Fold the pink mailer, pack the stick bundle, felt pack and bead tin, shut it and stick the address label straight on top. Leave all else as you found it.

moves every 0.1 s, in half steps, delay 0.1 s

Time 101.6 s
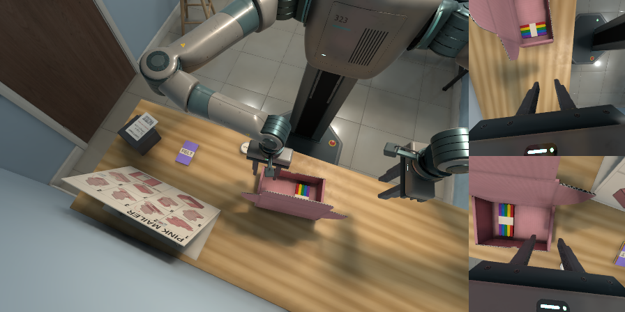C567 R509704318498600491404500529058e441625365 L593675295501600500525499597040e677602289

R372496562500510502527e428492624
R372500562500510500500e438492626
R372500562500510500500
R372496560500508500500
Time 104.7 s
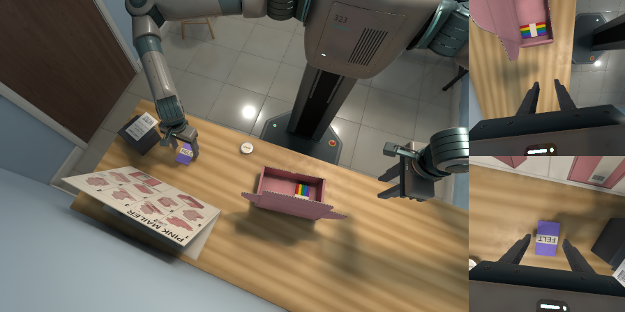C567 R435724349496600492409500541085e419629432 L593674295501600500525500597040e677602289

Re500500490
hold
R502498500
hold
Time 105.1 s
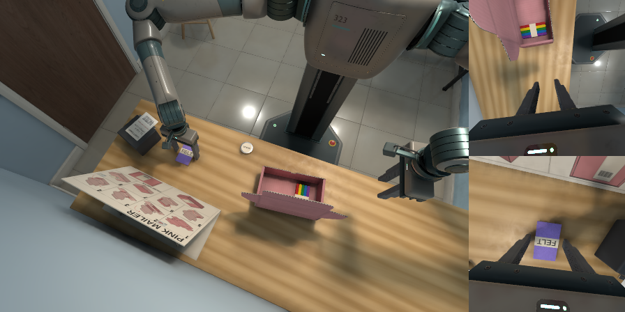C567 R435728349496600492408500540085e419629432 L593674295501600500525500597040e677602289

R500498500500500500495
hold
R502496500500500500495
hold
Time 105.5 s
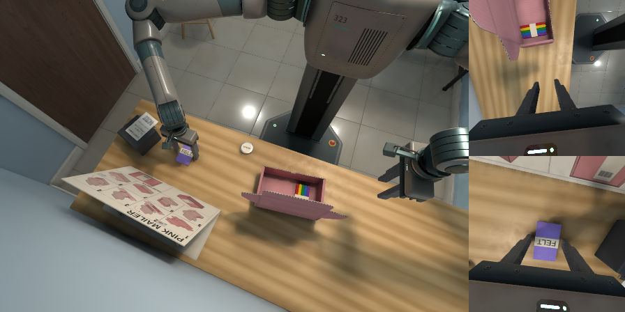C567 R434728349496600492408500540080e419629431 L593674295501600500525499597040e677602289

R502496500500500502495
R502498502
R502498502500500500495
hold
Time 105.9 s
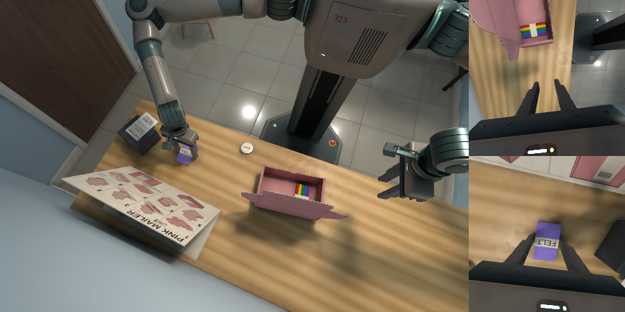C567 R434728349496600492408499540070e419629431 L593674295501600500525500597040e677602289

R502498502500500500495
hold
R502498502500500500495
hold
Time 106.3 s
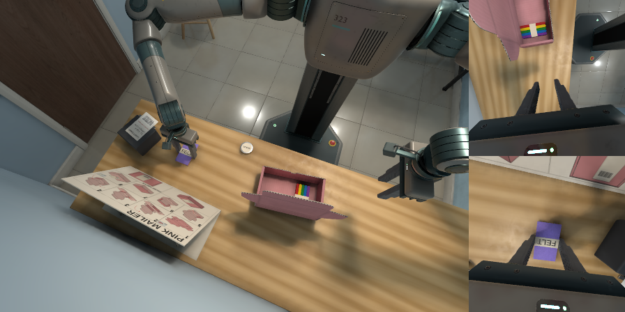C567 R434728349496600492408500540061e419629431 L593674295501600500525500597040e677602289

R502496500
R502484502500500500495
R502466502
R504438506
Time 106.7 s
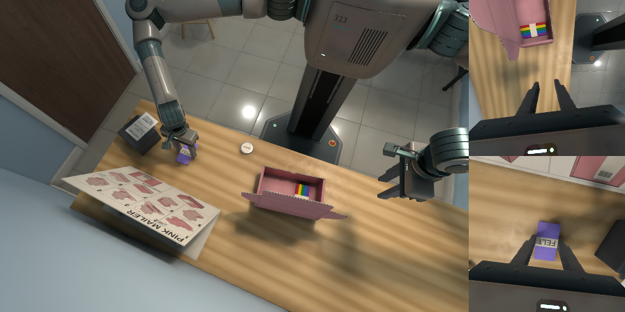C567 R435727349496600492408500540056e419629431 L593674295501600500525500597040e677602289

R506420508500500500495
R506434508
R504462504500500500505
R502488502500500500505
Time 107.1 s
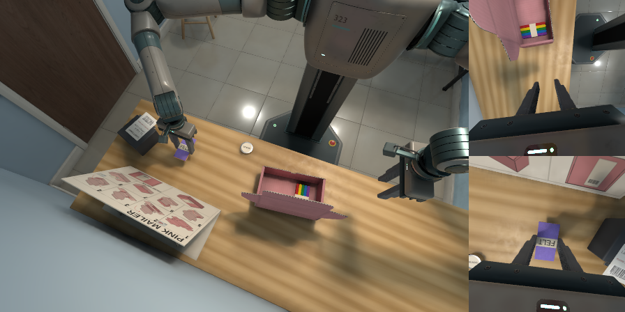C567 R435717350496600492408500540053e418626435 L593674295501600500525500597040e677602289

hold
R502498500500500500505
hold
R506474502500500500505
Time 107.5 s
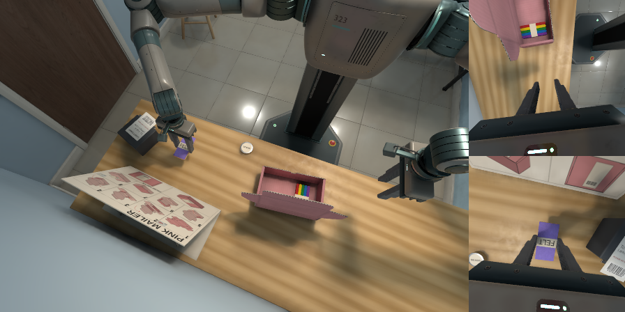C567 R435715350496600492408500540050e418626435 L593674295501600500525499597040e677602289

R510432504
R532410495500498502505
R567420478e497476460
R597448459500496500500e498480426
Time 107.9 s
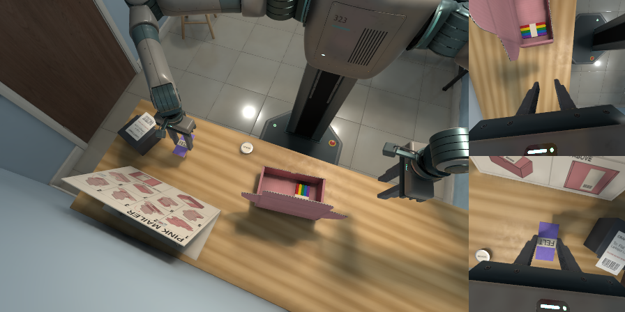C567 R436708350496600492408500540049e418624437 L593674295501600500525499597040e677602289

R614474445502494500505
R620488439502492500500
R622496439500492500500
R622498439500492498500
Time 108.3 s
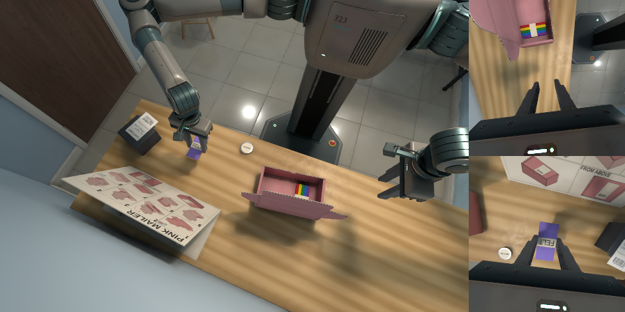C567 R453701342496600492407499537048e419622422 L593675295501600500525499597040e677602289

R622498441498492498500e525502377
R622498439500492498505e534502371
R622498439498492500500e542500369
R624500439500492500500e550504367
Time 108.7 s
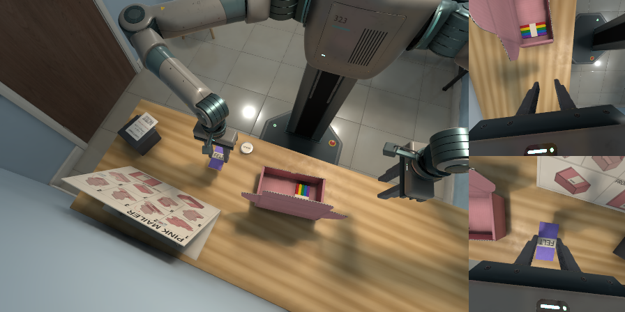C567 R473701331496600492406499533047e422622402 L593674295501600500525500597040e677602289

R624500439498492500500e556504372
R622498439500492498500
R622498439500492498500
R622498439500492498500
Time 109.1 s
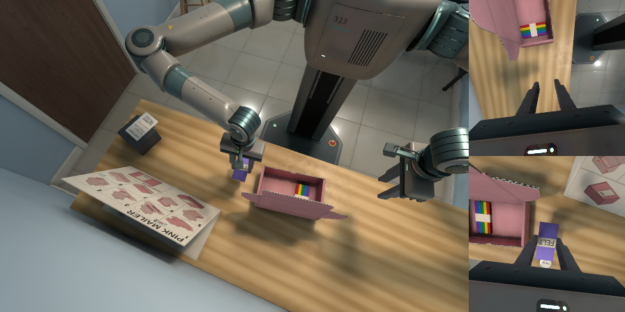C567 R494701321496600492404499529047e431622380 L593675295501600500525499597040e677603289

R622498441498494500500
R616506443498496500500
R608518445e587518406
R583542454e570526430
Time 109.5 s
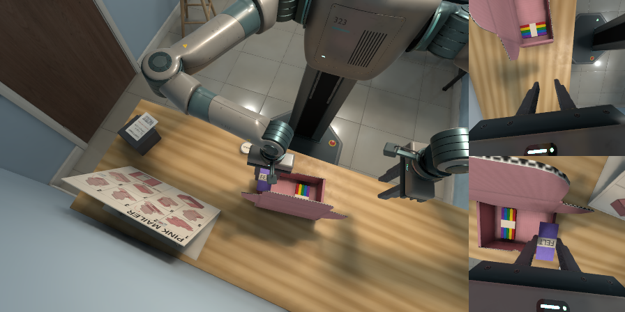C567 R514702310497600492403499525047e445624361 L593674295501600500525500597040e677603289

R549572471
R514596486
R492606494
R484594498
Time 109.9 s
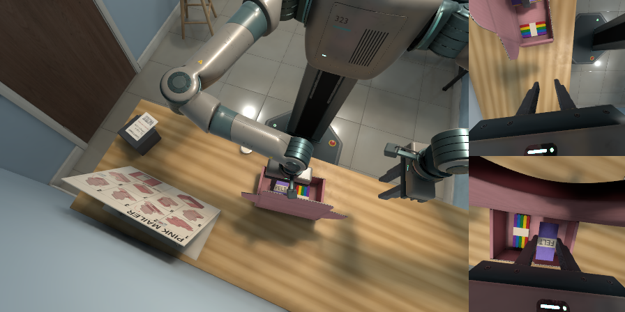C567 R525714304497600492403499525047e455633352 L593675295501600500525499597040e677602289

R488572502
R494546502
R498526502
R500514502
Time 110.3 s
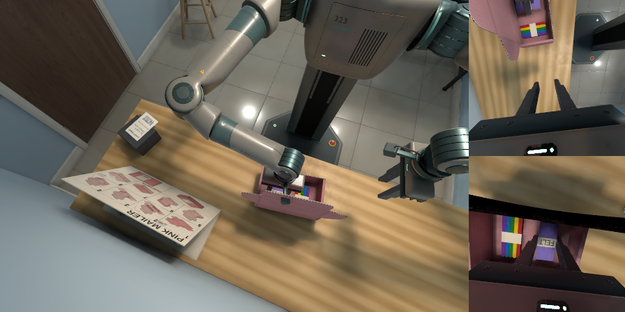C567 R523725303497600492403499525047e455639353 L593675295501600500525500597040e677602289

hold
hold
R500502502500500500521
hold
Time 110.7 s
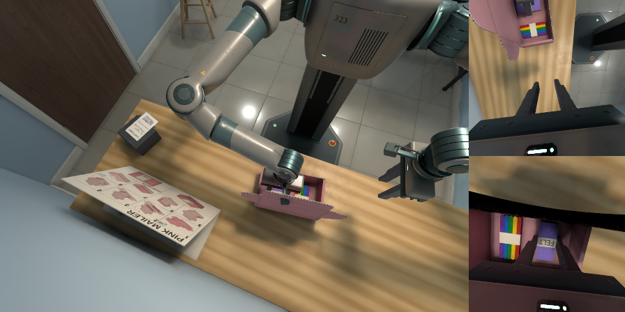C567 R523727303498600492403500525047e455640353 L593674295501600500525500597040e677602289

hold
hold
R500492502
R502460504e498472496
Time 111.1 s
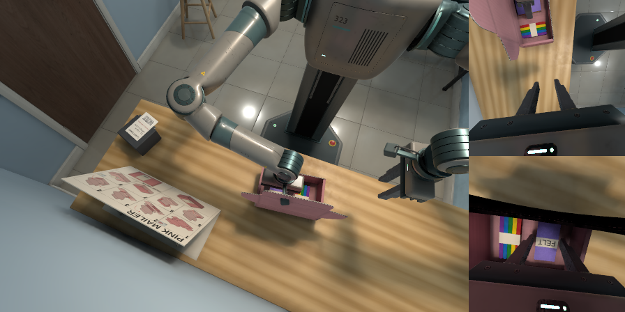C567 R523727303498600492403500525068e455640353 L593675295501600500525499597040e677602289

R504422506
R510392508
R509388518
R493404542500496500500
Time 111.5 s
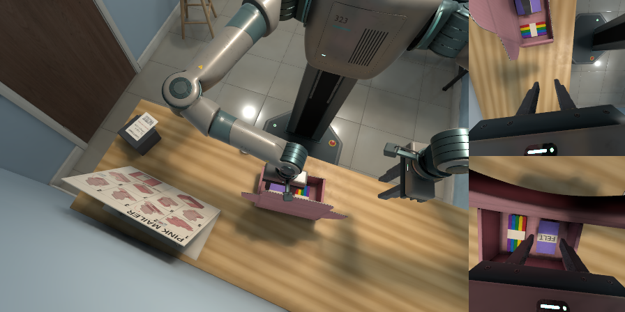C567 R524715304497600491403500525068e454634352 L593675295501600500525499597040e677602289

R468430569500488500500
R447460595500460500500e432468570
R433482610502428500500e419474592
R427494616502406500500
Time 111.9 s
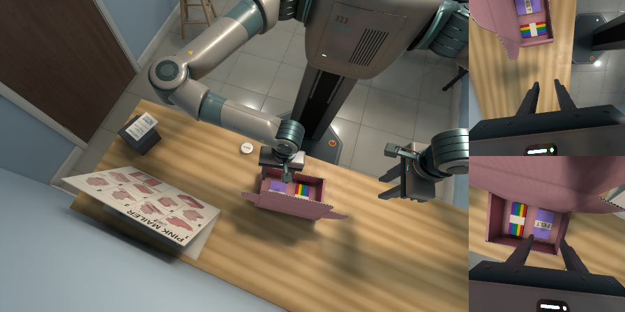C567 R519704315498600491401500512068e447626358 L593675295501600500525499597040e677602289

R427498618502396500510
R427500618502394500500
R429500618502394500500
R429506618502394502500
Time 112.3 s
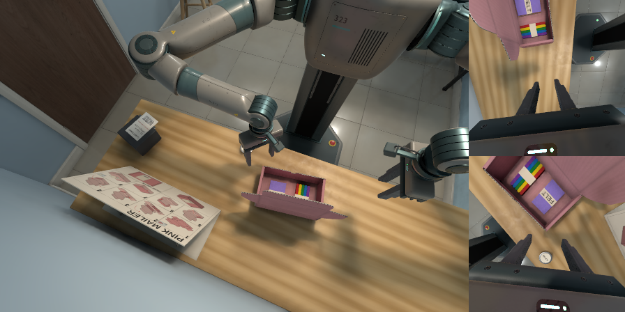C567 R506704334504600492411500454078e432623378 L593674295501600500525499597040e677602289

R433518612502398502500e446496631
R452552587500424502500e465518597
R472580555500454500500e484534554
R489572528502480500500e495540520
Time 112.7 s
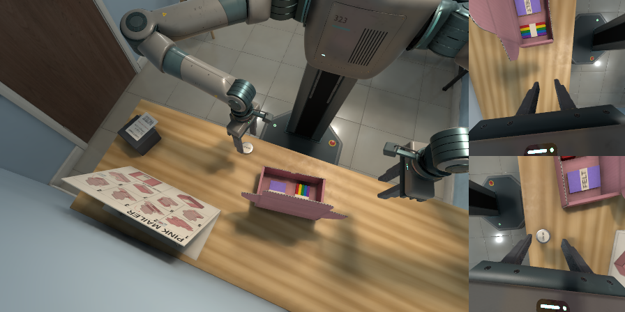C567 R496711352507600495448499414078e422625402 L593674295501600500525500597040e677602289

Re500520502
R500512502
hold
hold
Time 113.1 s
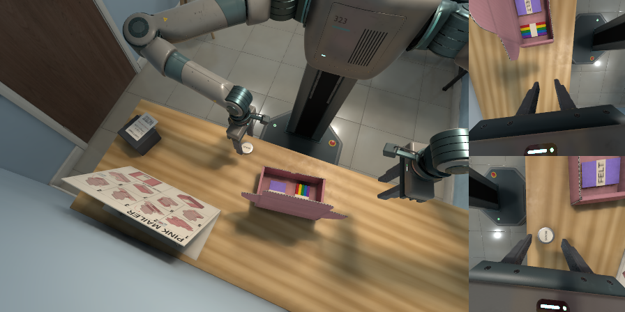C567 R495716353507600496451500413078e422628402 L593675295501600500525499597040e677603289

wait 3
R500500502
hold
hold
R504534500
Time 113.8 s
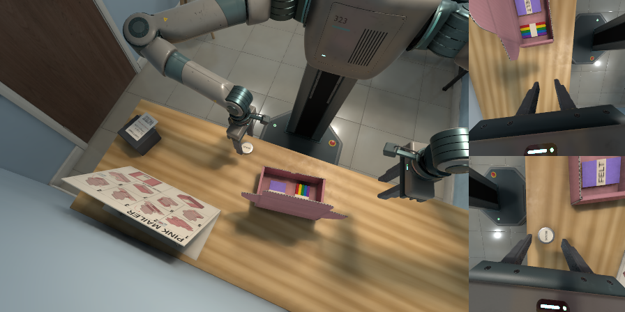C567 R495716353507600496451500413078e422628402 L593674295501600500525500597040e677603289

R508564500498498498500
R510572500
R506552500
R504528500
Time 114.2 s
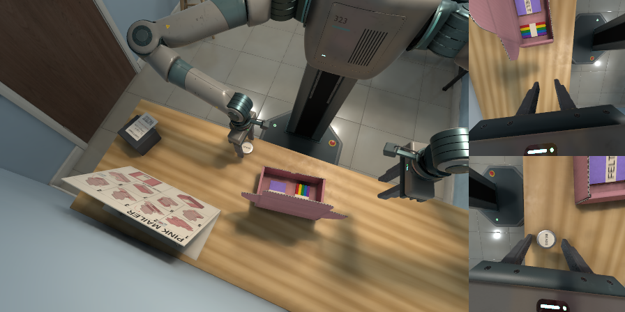C567 R496726353508600496452500412078e423633401 L593675295501600500525499597040e677603289

hold
hold
hold
hold
R500498500500500500492
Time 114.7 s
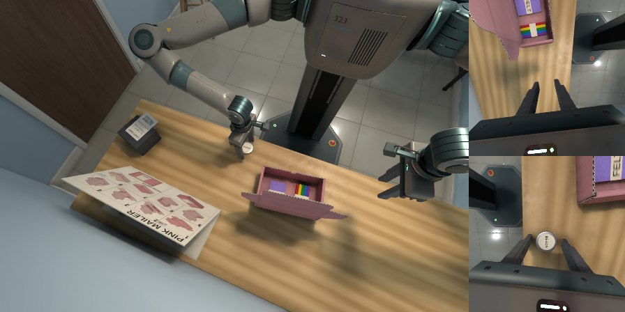C567 R496728353508600495452500412078e424635401 L593674295501600500525500597040e677603289

hold
R502498502500500500492
R502498502
R502498502500500502492
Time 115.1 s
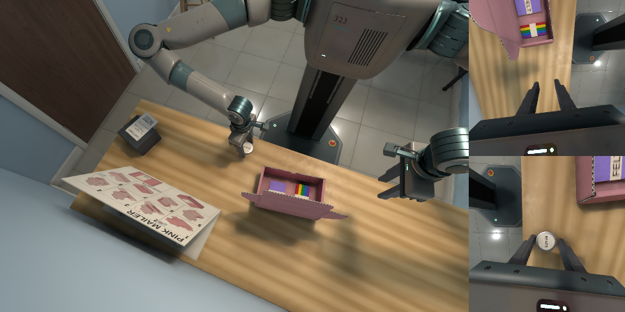C567 R496728353508600495452500412062e424635401 L593674295501600500525500597040e677603289

hold
R500498502500500500492
R500498502
hold
